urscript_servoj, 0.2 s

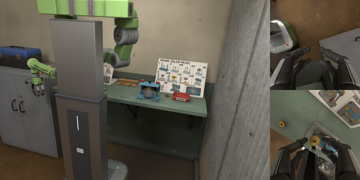R joints -55 21 56 27 133 131 -119, 389 246 141, 0 1 -100, 59 -81 0, 37, tips 18 -27 147, 18 26 147, -18 26 147, -18 -26 147. L joints 80 -15 44 72 136 125 -54, 146 571 -12, 0 0 -100, 34 94 0, 24, tips 19 20 146, 18 -20 147, -18 -20 147, -18 19 147. Torso joints 746. Base. Camera -987 -561 626, 89 25 -37, 28 -96 4
servoj([-0.9612, 0.3661, 0.9796, 0.4745, 2.3163, 2.2813, -2.0720]) # right
rq_move(180) # right
set_thumb([0.018, -0.027, 0.147]) # right
set_index([0.018, 0.026, 0.147]) # right
set_middle([-0.018, 0.026, 0.147]) # right
set_ring([-0.018, -0.026, 0.147]) # right
servoj([1.3997, -0.2540, 0.7611, 1.2500, 2.3752, 2.1872, -0.9490]) # left
rq_move(207) # left
set_thumb([0.019, 0.020, 0.146]) # left
set_index([0.018, -0.020, 0.147]) # left
set_middle([-0.018, -0.020, 0.147]) # left
set_ring([-0.018, 0.019, 0.147]) # left
set_torso([0.746])
set_base([0.000, 0.000, 0.0000])

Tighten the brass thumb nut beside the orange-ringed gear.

servoj([-0.9466, 0.3560, 1.0409, 0.3940, 2.3474, 2.2372, -2.5026]) # right
rq_move(186) # right
set_thumb([0.018, -0.024, 0.147]) # right
set_index([0.018, 0.023, 0.147]) # right
set_middle([-0.018, 0.023, 0.147]) # right
set_ring([-0.018, -0.023, 0.147]) # right
rq_move(208) # left
set_thumb([0.018, 0.020, 0.147]) # left
set_index([0.018, -0.020, 0.146]) # left
set_ring([-0.018, 0.020, 0.147]) # left
